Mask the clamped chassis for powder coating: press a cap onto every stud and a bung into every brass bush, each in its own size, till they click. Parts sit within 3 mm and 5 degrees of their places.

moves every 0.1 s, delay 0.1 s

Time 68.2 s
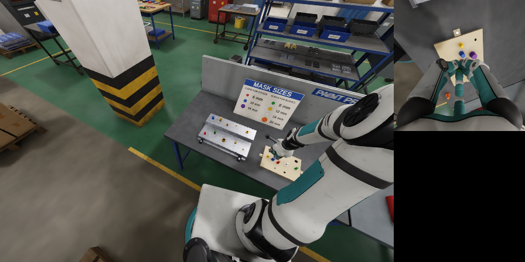C554 R618680342515596522599487489007t500489647i510496647m507509648r493510648l488496647e575538279

R464496541504492500500
R463499541503493501500
R463500540502493502500
R463500541502493502500t500508496i493502496m493491494l508502496
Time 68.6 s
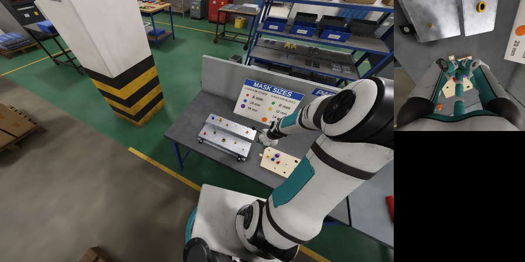C554 R602678360513595528599486500007t500489647i510496647m507509648r493510648l488496647e569538283

R463499541503494502500
R463499540502495502500
R464499540500495503500
R464499541497495503500
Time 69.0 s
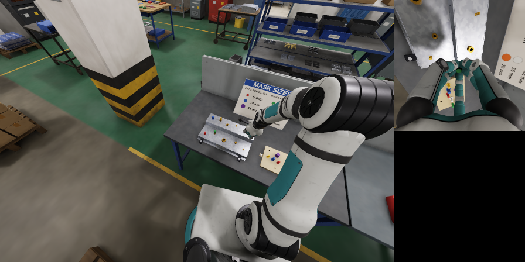C554 R585678377508595531599489508007t500488647i510496647m506509648r493510648l488496647e565542291

R465500541491495503500
R465500541487495504500
R467501539484495504500
R469503536484495503500
